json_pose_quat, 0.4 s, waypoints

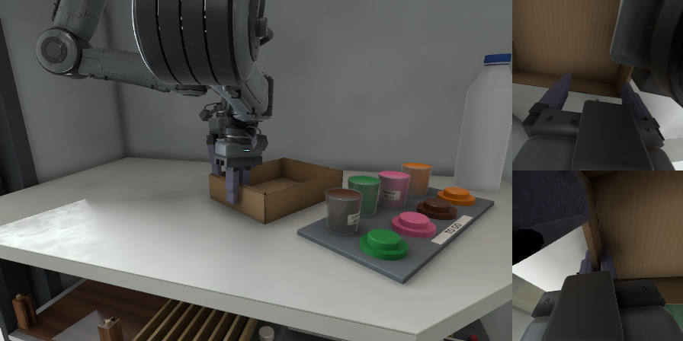R 160 3 34, -11 -2 -99, 98 14 -11, 15. L 206 95 79, 1 -11 -99, -99 -13 0, 94. Base. Camera -125 -553 265, 50 82 -27, 85 -52 -3
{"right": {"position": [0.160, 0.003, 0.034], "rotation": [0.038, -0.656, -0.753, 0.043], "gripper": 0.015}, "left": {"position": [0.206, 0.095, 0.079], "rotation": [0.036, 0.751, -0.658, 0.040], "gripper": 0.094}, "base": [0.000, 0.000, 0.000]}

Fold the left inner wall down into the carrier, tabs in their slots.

{"right": {"position": [0.158, 0.003, 0.029], "rotation": [0.096, -0.649, -0.746, 0.112], "gripper": 0.000}, "left": {"position": [0.203, 0.098, 0.064], "rotation": [0.035, 0.751, -0.658, 0.041]}}
